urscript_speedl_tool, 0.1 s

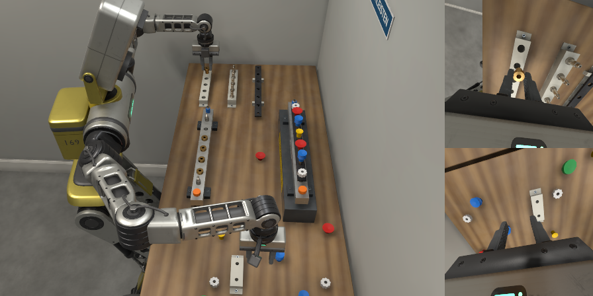R 84 981 561, 0 100 0, -100 0 6, 46. L -84 1030 1520, 0 100 0, 100 0 -6, 22. Base. Camera 1113, -1 71 70, 100 2 0

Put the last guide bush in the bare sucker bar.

speedl(in_tool([0.000, 0.000, 0.000, 0.00, 0.00, 0.00]), a=5) # right
rq_move(148) # right
speedl(in_tool([-0.222, 0.017, -0.040, 0.00, 0.00, 0.00]), a=5) # left
rq_move(227) # left
set_base([0.000, 0.000, 0.00])
